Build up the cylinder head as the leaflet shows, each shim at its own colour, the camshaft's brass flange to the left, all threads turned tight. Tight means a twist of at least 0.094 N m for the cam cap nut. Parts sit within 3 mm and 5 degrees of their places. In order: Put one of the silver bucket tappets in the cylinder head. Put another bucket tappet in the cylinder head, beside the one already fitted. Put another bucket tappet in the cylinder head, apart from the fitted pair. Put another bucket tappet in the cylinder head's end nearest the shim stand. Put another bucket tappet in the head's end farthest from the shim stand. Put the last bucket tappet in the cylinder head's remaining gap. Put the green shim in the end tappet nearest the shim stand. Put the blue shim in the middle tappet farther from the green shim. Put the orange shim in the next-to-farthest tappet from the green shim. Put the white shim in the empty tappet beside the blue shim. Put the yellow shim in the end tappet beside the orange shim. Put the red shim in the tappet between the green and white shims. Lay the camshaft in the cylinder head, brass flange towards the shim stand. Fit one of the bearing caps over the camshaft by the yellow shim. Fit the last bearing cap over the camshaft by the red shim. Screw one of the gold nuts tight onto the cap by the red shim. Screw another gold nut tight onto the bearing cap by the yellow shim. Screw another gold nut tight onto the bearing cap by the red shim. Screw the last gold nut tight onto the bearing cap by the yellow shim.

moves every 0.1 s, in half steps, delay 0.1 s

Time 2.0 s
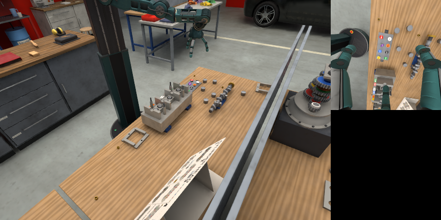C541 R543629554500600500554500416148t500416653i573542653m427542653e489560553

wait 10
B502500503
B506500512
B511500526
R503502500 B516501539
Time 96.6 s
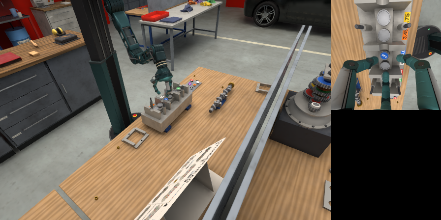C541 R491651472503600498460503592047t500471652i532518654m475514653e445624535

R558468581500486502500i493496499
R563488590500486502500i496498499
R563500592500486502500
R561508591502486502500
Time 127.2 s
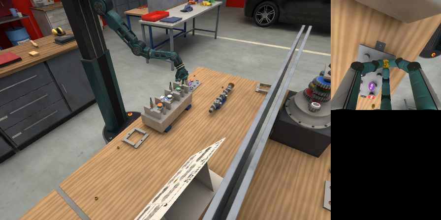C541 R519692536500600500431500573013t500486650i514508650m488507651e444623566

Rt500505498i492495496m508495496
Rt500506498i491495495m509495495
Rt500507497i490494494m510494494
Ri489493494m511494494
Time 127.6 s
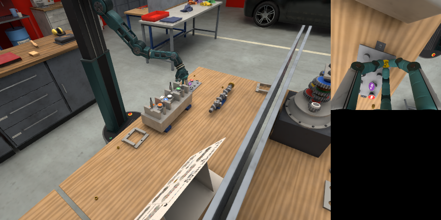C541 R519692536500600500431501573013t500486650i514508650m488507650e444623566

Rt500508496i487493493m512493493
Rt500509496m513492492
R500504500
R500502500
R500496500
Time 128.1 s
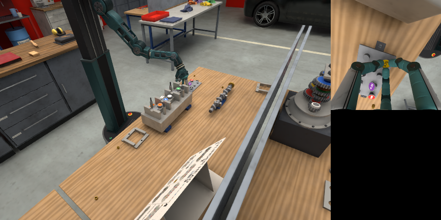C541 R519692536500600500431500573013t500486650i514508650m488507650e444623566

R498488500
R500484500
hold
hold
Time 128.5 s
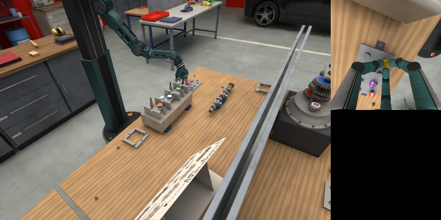C541 R519690536500600500431500573013t500486651i514508650m488507650e443623566

R500500500
hold
R500490500500502500500
R498470500
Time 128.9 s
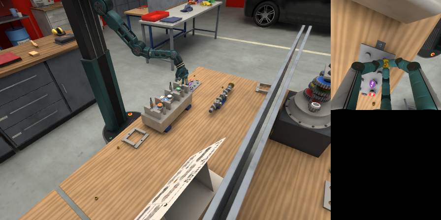C541 R519689536500600500432500573013t500486651i514508650m488507650e443623566

R497446497500504500500
R496428491500508500500
R492414483500510500500
R488406472500510502500
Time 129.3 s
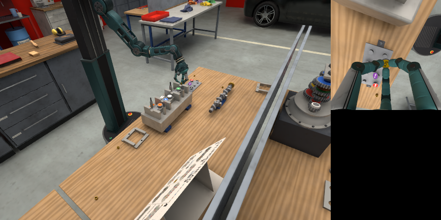C541 R517672534501600500436500577013t500486651i514508650m488507650e443624566

R481406459500510502500
R474412447500510502500
R467426436500510500500
R462438424500510500500
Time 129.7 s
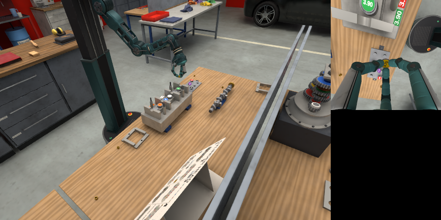C541 R511654521501600500442501582013t500486651i514508650m488507650e444621560

R456452416500510502500
R455464412500510502500
R455476408500510500500
R454484406500510500500
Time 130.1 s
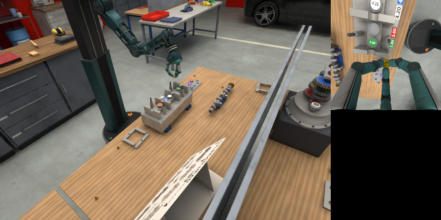C541 R503648504500600500448500585013t500486651i514508650m488507650e443619550

R452490406498510500500
R452496406498510500500
R452500406500510500500
R454502406500510500500
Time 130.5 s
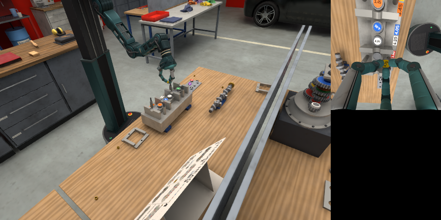C541 R492646484500600500454500589013t500486651i514508650m488507650e439616539

R452506404498512500500
R452508406498512500500
R453512408500510500500
R453518408500510500500
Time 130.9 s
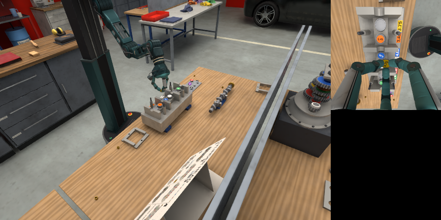C541 R480649461500600501463499593013t500486651i514508650m488507650e436610528

R459526417498510500500
R466536430498508498500
R475542452498506498500
R489540478498504500500
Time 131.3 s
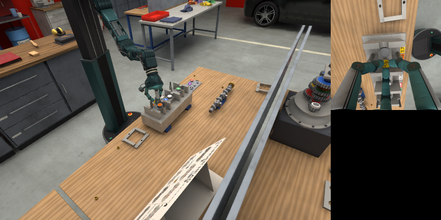C541 R474657447500600501468499595013t500486651i514508650m488507650e433603520

R499528496
R502514502
hold
hold
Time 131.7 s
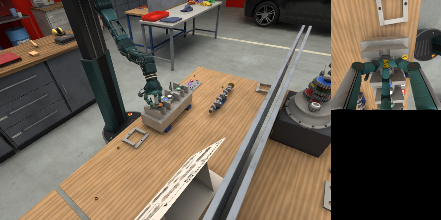C541 R474660447500600500468500595013t500486651i514508650m488507650e433602520

hold
R500502500
R500506502498500498500
R501510504496500499500
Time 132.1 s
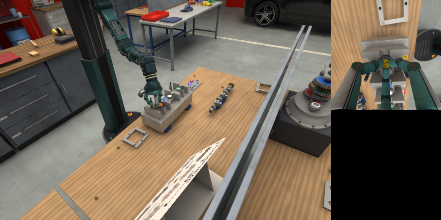C541 R474660447500600499468501595013t500486651i514508650m488507650e433603520

R501510504494500499500
R502508502
R500510500
R500508498
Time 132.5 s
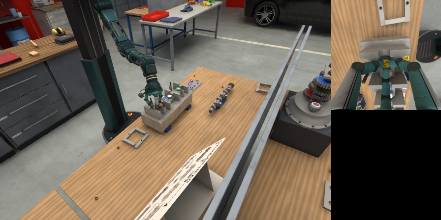C541 R474663448500600496468504595013t500486651i514508650m488507650e432605522

R500508500
hold
hold
hold
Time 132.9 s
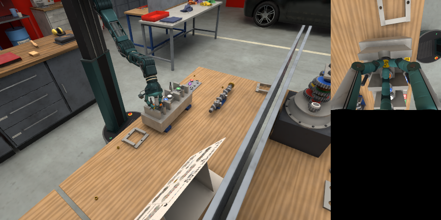C541 R474663448500600496468503595013t500486651i514508650m488507650e432605522

Rt500503497i492496495m507496495
Rt500493501i503502500m496502500
Rt500486502i510506502m488507502
Rt500486503i512507503m486508503
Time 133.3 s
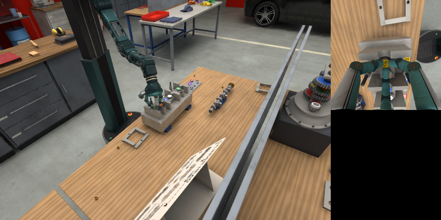C541 R474664448500600497468503595027t500477652i519511651m482510651e432605522

Rt500491501m490506502
Rt500494501i506503501m493504502
Rt500495501m494504502
R499502496t500495501i501501500m494504502
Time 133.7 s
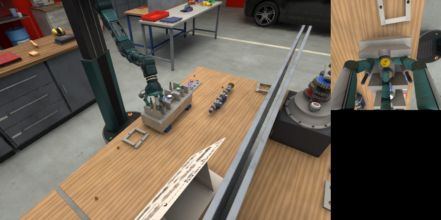C541 R474663448501600496468504595038t500473652i525515653m478512651e432605522

R499498496m493504502
R497492497t500495501m492504502
R497486497t500495501m493504502
R498482498t500496501i499500500m498501501
R498468498m503499500
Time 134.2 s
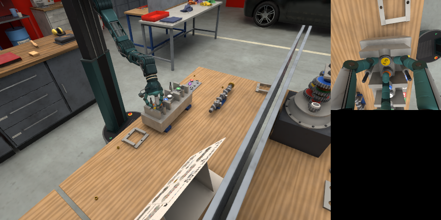C541 R474661448500600497468503595045t500470652i526515653m471517653e432605522

R498454500
R501438512502502502500t500501500m503498499
R503432532t500503500
R507450560
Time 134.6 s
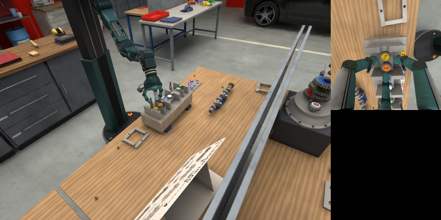C541 R474648451500600497469503595043t500469653i525514652m475515653e433606523

R509478586500502500500
R510506600
R509526603502502502500
R508534601
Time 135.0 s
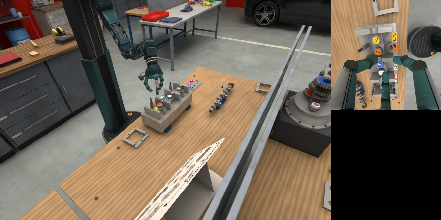C541 R476648471500600497470503595042t500471653i525514652m475515652e432617535

R510536598
R510534598502502500500
R510534600
R510534600502502502500
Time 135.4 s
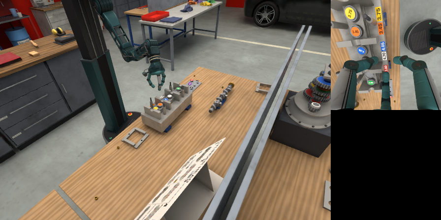C541 R478654489500600497471503596042t500471653i525514652m475515652e429627550

R510532598
R510532598502502500500
R510534598
R510534598
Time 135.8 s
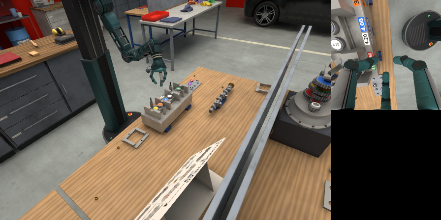C541 R480661511500600498473502596042t500471653i525514652m475515652e424633562

R510532598502502502500
R510532600504502501500
R512532598
R509532594502502500500
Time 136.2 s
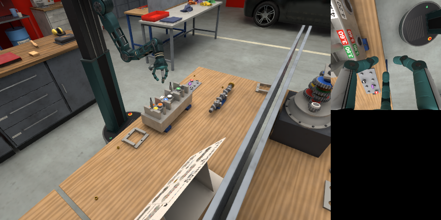C541 R483668533500600499474501596042t500471653i525514652m475515652e420636571

R508530590
R507526578
R506522562
R504512534
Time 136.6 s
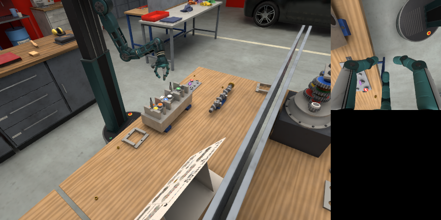C541 R484674551500600499474501597042t500471653i525514652m475515652e417637577

R503504512
hold
hold
R500498498
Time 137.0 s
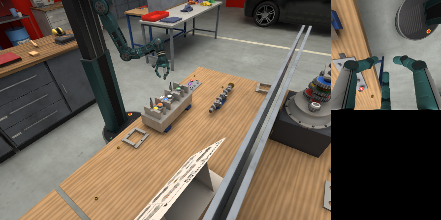C541 R485676554500600500474500597042t500471653i525514652m475515652e417637577

B507500501
B519500504
B532500509
B543501514
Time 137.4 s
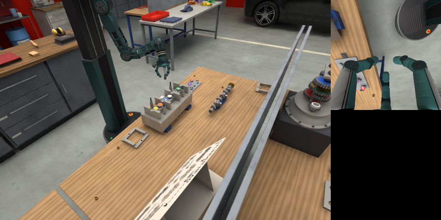C541 R488675552501600500475501597042t500471653i525514652m475515652e424637574

B553501516
B559501516
B562502516
B563502516
